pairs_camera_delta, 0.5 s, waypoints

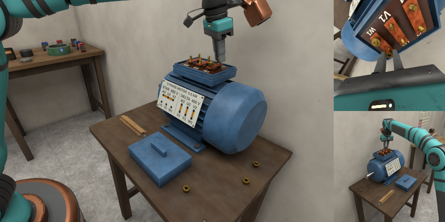R 178 -181 629, 24 80 55, -22 -51 84, 19. Base. Camera 489, -1 -86 -52

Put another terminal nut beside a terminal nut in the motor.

position x=+0 y=+2 z=+1 rotation rx=-0.2 ry=+0.4 rz=-0.5 grip=-19 | base forward=+0 left=+0 turn_left=+0.0
